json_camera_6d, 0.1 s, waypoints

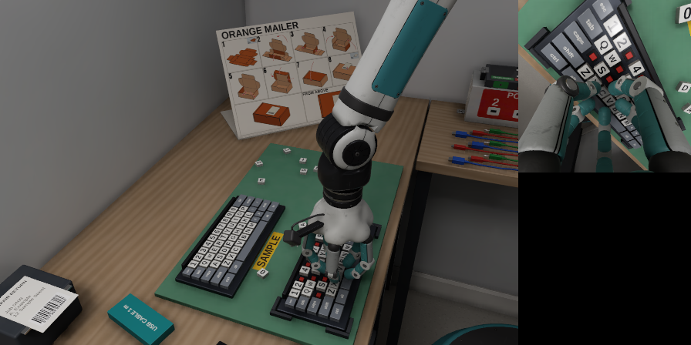R 136 162 788, 5 83 56, 35 -54 77, 28, tips 0 -22 147, 21 -7 146, 14 19 146, -13 17 146, -20 -7 147. Camera 625, -4 -83 -55
{"arm": {"position": [0.136, 0.162, 0.788], "rotation": [-0.934, -0.158, 0.320, 0.353, -0.536, 0.767], "gripper": 0.028, "thumb": [0.000, -0.022, 0.147], "index": [0.021, -0.007, 0.146], "middle": [0.014, 0.019, 0.146], "ring": [-0.013, 0.017, 0.146], "little": [-0.020, -0.007, 0.147]}}

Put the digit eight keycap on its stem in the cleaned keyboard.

{"arm": {"position": [0.136, 0.140, 0.807], "rotation": [-0.934, -0.158, 0.320, 0.354, -0.535, 0.767], "gripper": 0.028, "thumb": [0.000, -0.022, 0.147], "index": [0.021, -0.007, 0.146], "middle": [0.013, 0.018, 0.146], "ring": [-0.012, 0.017, 0.146], "little": [-0.021, -0.007, 0.147]}}
